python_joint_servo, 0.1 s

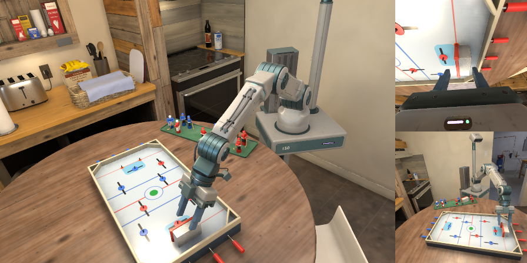R joints 39 53 -5 57 -8 42 21, 622 -534 1066, 26 -43 -87, 85 53 -1, 53. Torso joints 588. Base. Camera 1148 -494 1677, -85 3 -52, 8 99 -8
arm.servo_j([0.680, 0.918, -0.079, 0.989, -0.134, 0.739, 0.373])
arm.gripper.move(0.053)
torso.move(0.588)
base.move(0.000, 0.000, 0.000)

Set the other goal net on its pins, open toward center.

arm.servo_j([0.825, 0.743, 0.072, 1.265, -0.102, 0.625, 0.082])
